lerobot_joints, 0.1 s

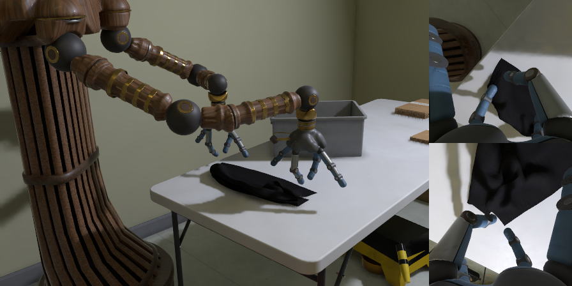R joints 20 62 -63 58 52 -95 -20, 855 -165 808, 1 1 -100, 65 76 1, 30, tips 0 -25 179, 146 0 158, 0 24 178, -146 0 158. L joints 47 62 -99 122 61 -97 -56, 525 114 809, 0 0 -100, 65 76 0, 30, tips 0 25 179, 145 0 158, 0 -25 179, -145 0 157. Torso joints 300. Camera 749 -1613 1424, -13 94 -32, 99 12 -5
{"right_j1.pos": 19.6, "right_j2.pos": 61.7, "right_j3.pos": -62.5, "right_j4.pos": 57.9, "right_j5.pos": 51.6, "right_j6.pos": -94.6, "right_j7.pos": -20.0, "right_grip.pos": 15, "right_thumb_x.pos": 0.0, "right_thumb_y.pos": -24.9, "right_thumb_z.pos": 178.8, "right_index_x.pos": 145.7, "right_index_y.pos": 0.0, "right_index_z.pos": 157.7, "right_middle_x.pos": 0.0, "right_middle_y.pos": 24.3, "right_middle_z.pos": 178.5, "right_ring_x.pos": -145.7, "right_ring_y.pos": 0.0, "right_ring_z.pos": 157.7, "left_j1.pos": 47.4, "left_j2.pos": 62.3, "left_j3.pos": -99.4, "left_j4.pos": 121.6, "left_j5.pos": 61.3, "left_j6.pos": -96.6, "left_j7.pos": -55.7, "left_grip.pos": 15, "left_thumb_x.pos": 0.0, "left_thumb_y.pos": 24.5, "left_thumb_z.pos": 178.6, "left_index_x.pos": 145.4, "left_index_y.pos": 0.0, "left_index_z.pos": 158.2, "left_middle_x.pos": 0.3, "left_middle_y.pos": -24.9, "left_middle_z.pos": 178.6, "left_ring_x.pos": -145.5, "left_ring_y.pos": 0.0, "left_ring_z.pos": 157.5, "t1.pos": 300.3}

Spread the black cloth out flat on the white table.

{"right_j1.pos": 18.8, "right_j2.pos": 61.9, "right_j3.pos": -62.5, "right_j4.pos": 56.5, "right_j5.pos": 51.6, "right_j6.pos": -94.1, "right_j7.pos": -20.6, "right_grip.pos": 16, "right_thumb_x.pos": 0.0, "right_thumb_y.pos": -24.8, "right_thumb_z.pos": 178.8, "right_index_x.pos": 145.3, "right_index_y.pos": 0.0, "right_index_z.pos": 158.0, "right_middle_x.pos": 0.0, "right_middle_y.pos": 24.9, "right_middle_z.pos": 178.4, "right_ring_x.pos": -145.3, "right_ring_y.pos": 0.0, "right_ring_z.pos": 158.0, "left_j1.pos": 47.8, "left_j2.pos": 62.0, "left_j3.pos": -99.9, "left_j4.pos": 121.4, "left_j5.pos": 60.9, "left_j6.pos": -96.3, "left_j7.pos": -55.8, "left_grip.pos": 15, "left_thumb_x.pos": 0.0, "left_thumb_y.pos": 24.6, "left_thumb_z.pos": 179.4, "left_index_x.pos": 145.7, "left_index_y.pos": 0.0, "left_index_z.pos": 157.9, "left_middle_x.pos": 0.1, "left_middle_y.pos": -25.2, "left_middle_z.pos": 179.0, "left_ring_x.pos": -145.7, "left_ring_y.pos": 0.0, "left_ring_z.pos": 157.2, "t1.pos": 300.1}
